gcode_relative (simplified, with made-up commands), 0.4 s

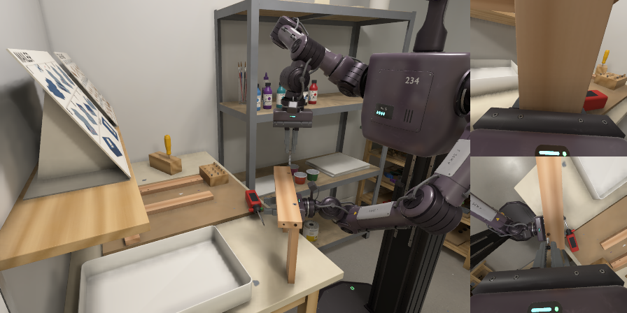R 404 -123 301, -1 0 -100, 87 -50 -1, 8. L 451 -167 85, 87 -49 -1, -49 -87 0, 59. Base. Camera 861 525 574, -36 -86 -36, -92 39 -1

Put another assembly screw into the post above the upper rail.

T1 G91 G1 X1.0 Y1.0 Z-7.7 A-0.6 B-0.5 C0.0 S0.0
T2 G91 G1 X0.0 Y0.0 Z0.0 A0.0 B0.0 C0.0 S49.7
